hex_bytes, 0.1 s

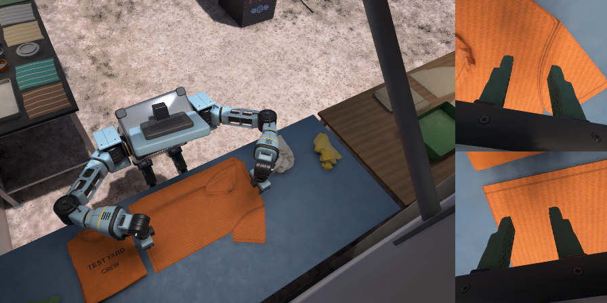R -278 1358 414, -3 100 -1, -51 0 86, 40. L 233 1358 696, 3 100 2, 52 0 -85, 40. Base. Camera 2323, 5 83 56, 100 -6 0

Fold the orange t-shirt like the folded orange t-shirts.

7F77B2866800800800A3179A8B7861800800800A33800800800
